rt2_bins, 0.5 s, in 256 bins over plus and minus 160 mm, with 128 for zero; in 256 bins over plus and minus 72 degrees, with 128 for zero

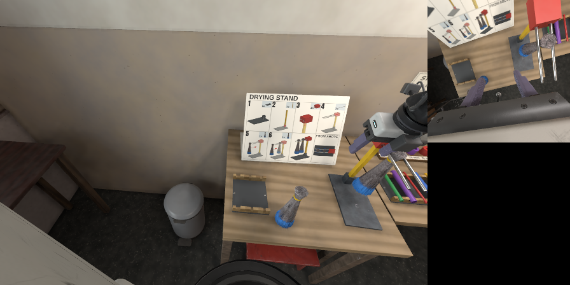R 709 -185 327, 26 8 -96, 30 -95 0, 64. Base. Camera 243 34 685, 64 30 -71, 43 -90 0

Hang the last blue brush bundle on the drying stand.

0 68 194 97 128 129 128 107 128 128 128
